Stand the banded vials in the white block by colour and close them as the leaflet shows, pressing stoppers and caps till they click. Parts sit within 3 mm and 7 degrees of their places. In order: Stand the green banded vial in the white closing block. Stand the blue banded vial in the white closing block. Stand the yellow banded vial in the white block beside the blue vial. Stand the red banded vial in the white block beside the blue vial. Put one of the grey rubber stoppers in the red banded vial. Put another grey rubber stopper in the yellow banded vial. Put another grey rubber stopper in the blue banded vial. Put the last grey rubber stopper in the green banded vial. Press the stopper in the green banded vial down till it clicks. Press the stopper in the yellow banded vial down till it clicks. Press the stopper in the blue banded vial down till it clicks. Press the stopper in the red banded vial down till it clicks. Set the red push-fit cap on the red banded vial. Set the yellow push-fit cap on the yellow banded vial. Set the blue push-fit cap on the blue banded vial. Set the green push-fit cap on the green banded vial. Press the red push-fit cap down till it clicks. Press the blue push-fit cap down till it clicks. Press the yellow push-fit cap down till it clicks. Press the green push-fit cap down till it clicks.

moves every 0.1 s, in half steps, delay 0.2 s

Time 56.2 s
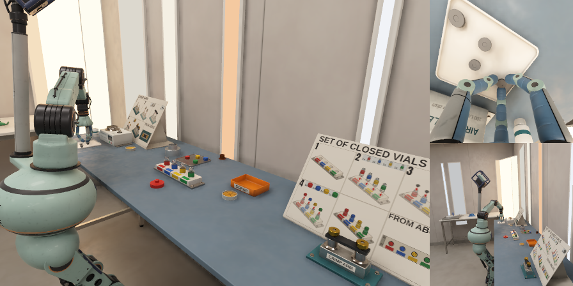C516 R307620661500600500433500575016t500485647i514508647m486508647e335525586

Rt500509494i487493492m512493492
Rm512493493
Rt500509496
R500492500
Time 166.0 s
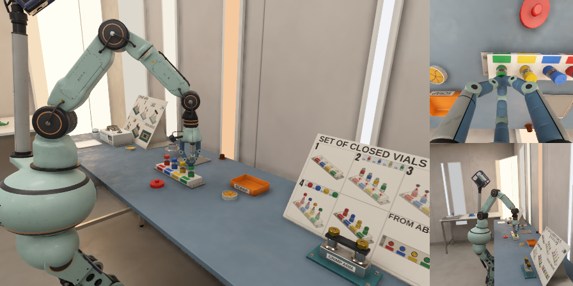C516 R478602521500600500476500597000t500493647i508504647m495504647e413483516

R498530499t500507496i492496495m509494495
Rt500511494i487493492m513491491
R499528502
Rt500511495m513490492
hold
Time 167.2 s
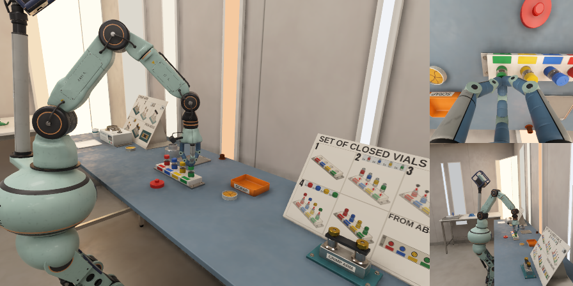C516 R478601521500600500477500597000t500493647i508504646m496505647e411482515

R478430496t500480500
R465438494
R453444490
R447458489
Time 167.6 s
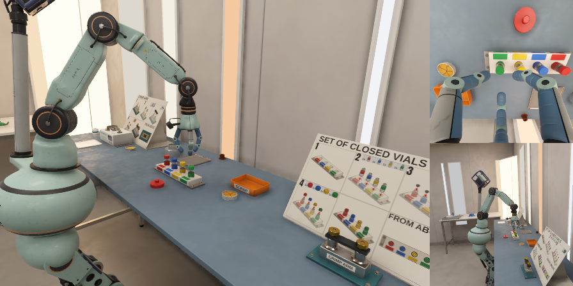C516 R475587521501600500477500597051t500466647i529517647m471517646e403477514

R449468490
R462480492
R476490495
R487496498
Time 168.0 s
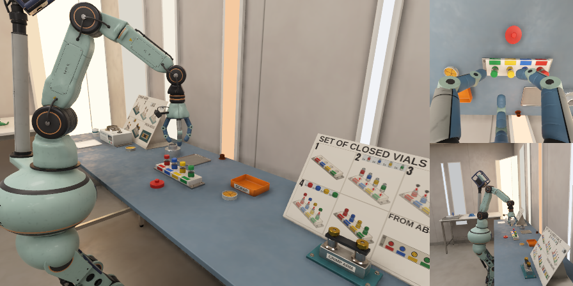C516 R463576518501600500477500597059t500462647i532519647m468519646e388470512

hold
hold
hold
hold
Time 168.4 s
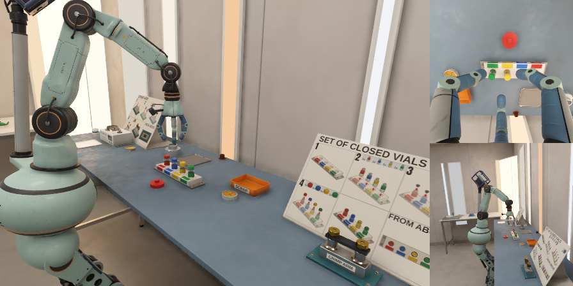C516 R461576518500600500477500597059t500462647i533519647m468519646e387469512

hold
hold
hold
hold
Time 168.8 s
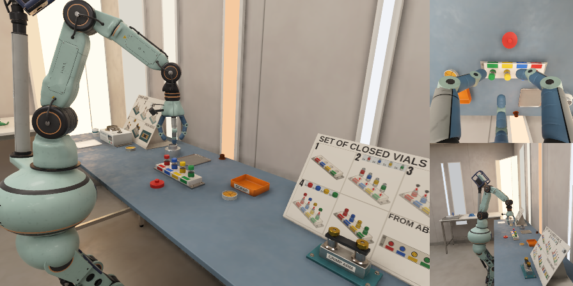C516 R461576518500600500477500597059t500462647i533519647m468519646e387469512

hold
hold
hold
hold
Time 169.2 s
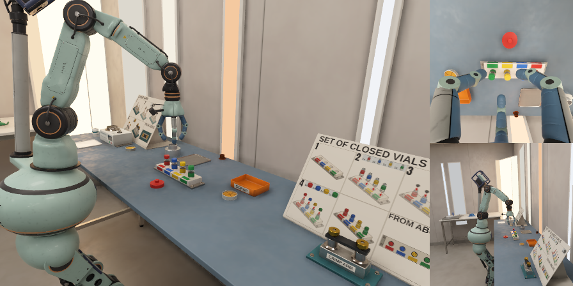C516 R461576518500600500477500597059t500462647i533519647m468519646e387469512

done
